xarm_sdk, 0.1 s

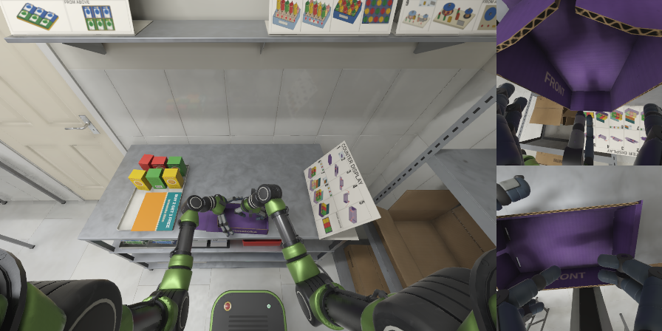R 472 -12 920, 0 -1 -100, -5 -100 1, 48, tips 0 -33 130, 12 32 130, -12 32 130. L 479 57 909, -19 -69 -70, 96 -28 1, 126, tips 0 98 131, 12 -93 135, -12 -83 141. Base. Head 0 50. Camera 110 0 1748, 64 0 -77, 0 -100 0
right.set_servo_cartesian([472.4, -12.3, 920.0, 179.7, -0.1, -3.0])
right.set_gripper_position(321)
right.move_thumb(0.0, -32.9, 129.5)
right.move_index(11.5, 31.7, 130.5)
right.move_middle(-11.5, 31.9, 130.4)
left.set_servo_cartesian([479.0, 57.1, 909.0, 179.2, 45.8, 73.2])
left.set_gripper_position(850)
left.move_thumb(0.0, 97.6, 130.9)
left.move_index(11.5, -92.7, 134.6)
left.move_middle(-11.5, -82.9, 141.1)
base.move(0.0, 0.0, 0.0)
head.move(0.0, 50.4)

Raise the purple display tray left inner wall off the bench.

right.set_servo_cartesian([472.5, -11.9, 878.3, 180.2, 0.0, -3.0])
right.set_gripper_position(323)
right.move_thumb(0.0, -33.6, 129.4)
right.move_index(11.5, 31.8, 130.4)
right.move_middle(-11.5, 32.0, 130.3)
left.set_servo_cartesian([479.1, 57.4, 959.3, 173.5, 45.4, 65.1])
left.move_thumb(0.0, 102.1, 127.3)
left.move_index(11.5, -101.0, 129.1)
left.move_middle(-11.5, -100.5, 129.5)
